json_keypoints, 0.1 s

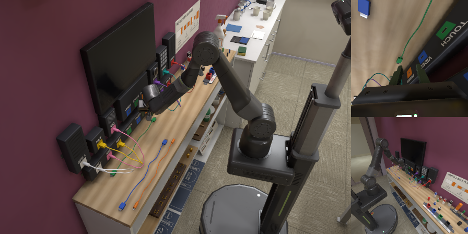R 626 -62 106, 26 -35 -90, 92 38 12, 37. Base. Camera 202 1004 1113, 18 -72 -67, -97 -25 0
{"arm": {"points": [594.3, -19.6, 214.0, 599.7, -72.6, 102.8, 652.1, -51.2, 109.7]}, "base": [0.0, 0.0, 0.000]}

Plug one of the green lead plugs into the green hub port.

{"arm": {"points": [591.6, -56.4, 189.1, 591.8, -109.5, 77.7, 646.2, -94.1, 85.1]}, "base": [0.2, 0.0, 0.000]}
